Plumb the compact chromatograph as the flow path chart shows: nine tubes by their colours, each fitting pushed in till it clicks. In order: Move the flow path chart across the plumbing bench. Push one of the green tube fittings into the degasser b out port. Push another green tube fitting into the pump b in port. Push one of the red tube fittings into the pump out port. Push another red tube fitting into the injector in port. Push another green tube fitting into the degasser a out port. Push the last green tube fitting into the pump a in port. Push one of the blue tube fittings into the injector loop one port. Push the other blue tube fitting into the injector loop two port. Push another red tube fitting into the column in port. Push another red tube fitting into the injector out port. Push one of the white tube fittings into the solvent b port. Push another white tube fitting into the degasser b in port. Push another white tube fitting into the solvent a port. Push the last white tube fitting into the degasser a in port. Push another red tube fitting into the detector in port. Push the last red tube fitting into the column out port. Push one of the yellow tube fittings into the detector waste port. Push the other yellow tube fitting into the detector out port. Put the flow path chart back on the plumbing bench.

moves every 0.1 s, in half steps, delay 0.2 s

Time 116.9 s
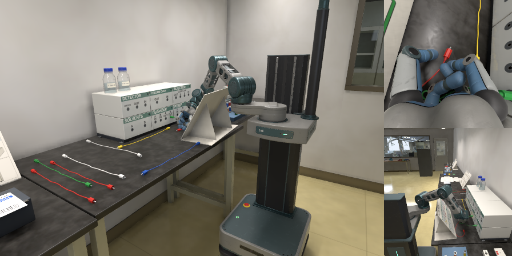C517 R480612620456572446445526580012t500458657i508500651m500489640r523500598e540513626

hold
Ri490500493
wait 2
R500482500
R500458500500498500500
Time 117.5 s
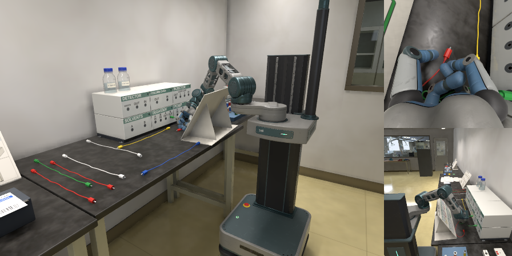C517 R480612619456572446445526580011t500459657i508500651m500489640r523500598e540513626

R500432500500492500500
R497418499500486500500
R496440500500480500500
R495478498500476500500
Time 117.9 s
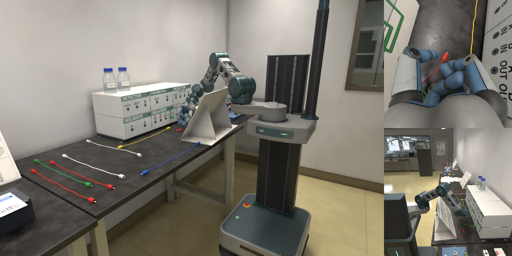C517 R480599620458572444441525577011t500459657i508500651m500489640r523500598e541506624

R495516498498480501500
R495538498498488501500
R498534501
R500516500
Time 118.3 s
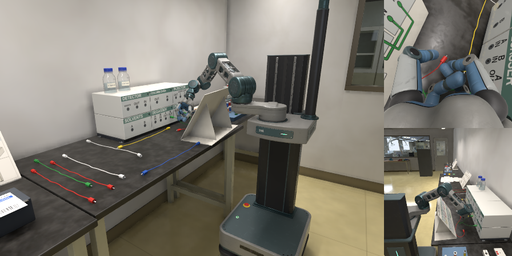C517 R479600619466572439432526568011t500459657i508500651m500489640r523500598e538511627

hold
hold
hold
R493516492500506500500
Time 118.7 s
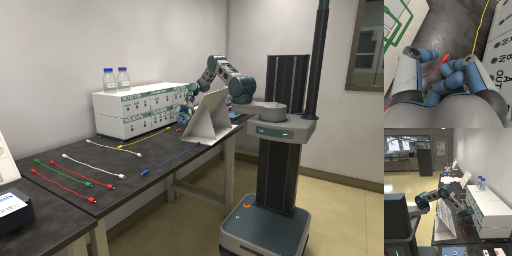C517 R479602619466572439431526568011t500459657i508500651m500489640r523500598e538512627

R490532485500510500500
R490538485501510497500
R493534492502508499500
R498528496500504500500
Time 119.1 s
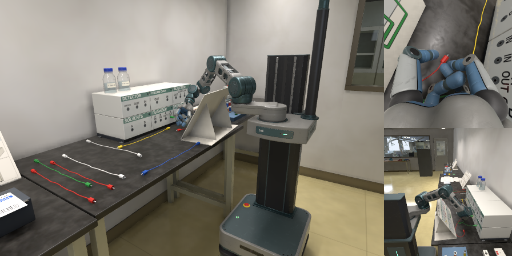C517 R478607617463572441435526572011t500459657i508500651m500489640r523500598e537513626

R500522500
R500512500
hold
hold
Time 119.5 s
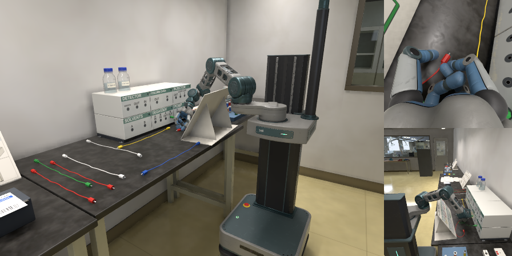C517 R477612617462572441436526573011t500459657i508500651m500489640r523500598e536516627

hold
hold
R500496500
R499490498
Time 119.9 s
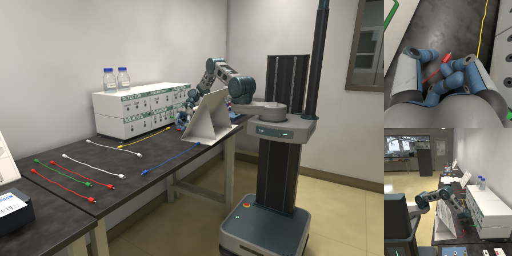C517 R477612617462572441437526573011t500459657i508500651m500489640r523500598e536516627

R496492497
R494496494
R495504496
R498508496
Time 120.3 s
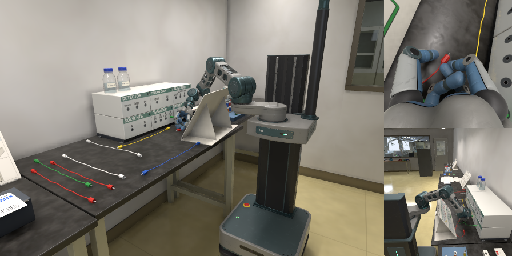C517 R477611616462572441437526573011t500459657i508500651m500489640r523500598e536515626

R500508500
hold
hold
hold
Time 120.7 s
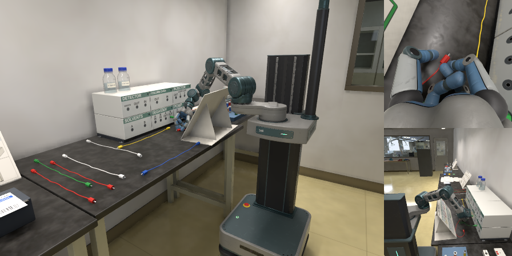C517 R477612616462572441437526573010t500459657i507500650m500488639r523500598e535516626

Rt500514502
hold
Rt500516500
Rt500518497
Rt500521495
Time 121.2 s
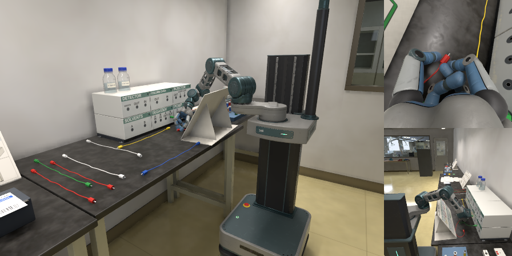C517 R477612616462572441436526573001t500468659i507500650m500488639r523500598e535516626

Rt500523492
Rt500527488i489500493
Rt500530484i488500491
Ri487500491
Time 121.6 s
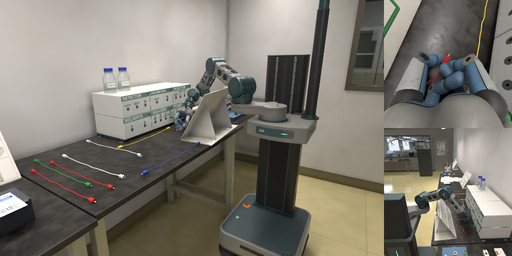C517 R477611616463571441436527572000t500474661i508500651m500488639r523500598e535516626

hold
Rt500529483
hold
hold
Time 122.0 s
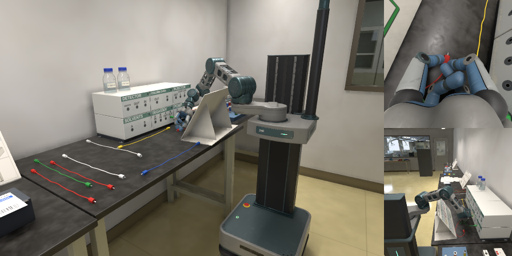C517 R477611615463571441436527572000t500476659i510500652m500490641r523500598e535516626

hold
hold
hold
R501478502502504499500
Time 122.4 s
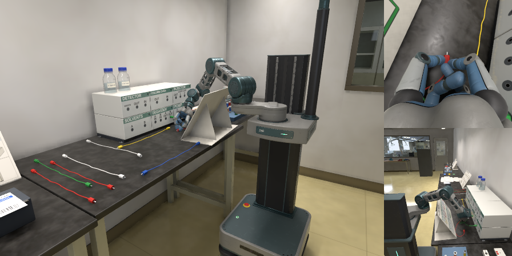C517 R477611615463571441436527572000t500478658i512500653m500491642r523500598e535516626

R504450503500506500500
R513422507500512500500
R522410515500520500500t500496501
R529404520500524500500
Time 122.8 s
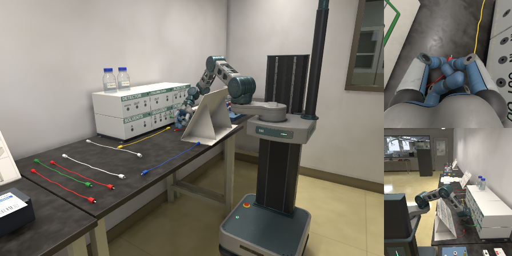C517 R477604616461571442439527574000t500484656i511500653m500493642r523500598e538508623

R521438514500516500500t500497501
R508478507
hold
hold
